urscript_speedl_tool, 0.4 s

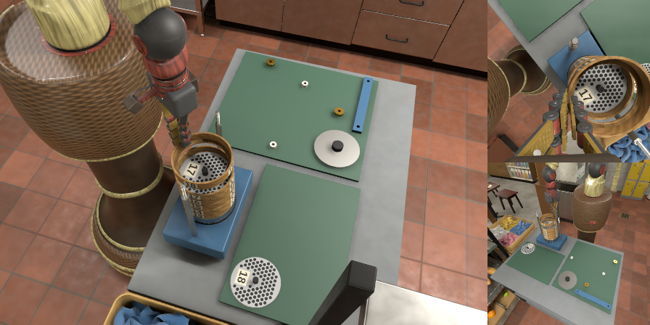R -133 695 511, 0 100 0, 63 0 -78, 2. Base. Camera 959, 0 84 54, 100 0 0

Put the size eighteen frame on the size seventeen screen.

speedl(in_tool([0.003, 0.001, 0.022, 0.00, 0.00, 0.00]), a=5)
rq_move(254)
set_base([0.000, 0.000, 0.000])
